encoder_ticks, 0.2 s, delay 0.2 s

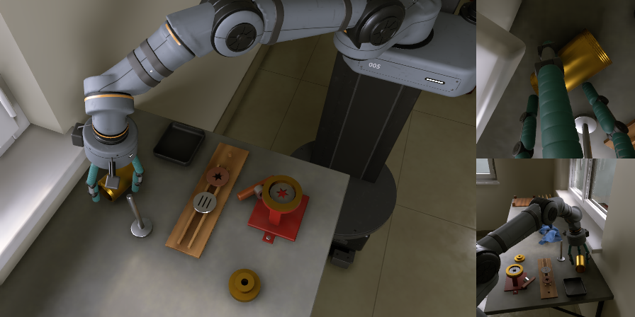R joints 26 19 71 49 -25 58 50, 565 -492 40, 4 -22 -97, -97 24 -9, 84. Torso joints 715. Base. Camera 929 -47 826, -55 -21 -81, -37 93 1
2347,2264,2852,2611,1760,2707,2611,84,715,0,0,2048

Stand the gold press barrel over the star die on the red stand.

2349,2263,2856,2608,1761,2705,2611,54,715,0,0,2048
